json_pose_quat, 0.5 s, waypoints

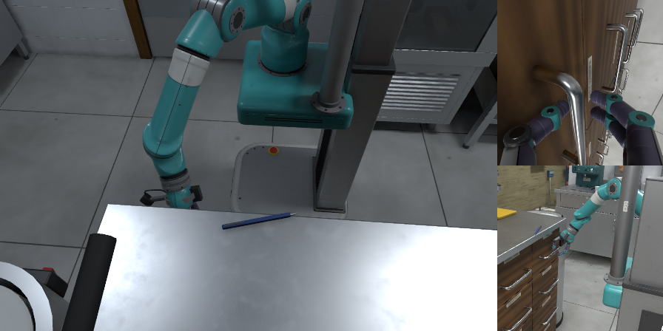R 236 528 776, -24 47 -85, -1 -87 -49, 20, tips 0 -17 122, 10 17 123, -10 17 123. Camera 73 873 1509, 6 -60 -80, -100 -9 -2
{"arm": {"position": [0.236, 0.528, 0.776], "rotation": [0.249, -0.961, -0.027, 0.116], "gripper": 0.020, "thumb": [0.000, -0.017, 0.122], "index": [0.010, 0.017, 0.123], "middle": [-0.010, 0.017, 0.123]}}

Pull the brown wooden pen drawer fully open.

{"arm": {"rotation": [0.249, -0.961, -0.032, 0.117], "gripper": 0.002, "thumb": [0.000, -0.008, 0.122], "index": [0.010, 0.007, 0.123], "middle": [-0.010, 0.007, 0.123]}}
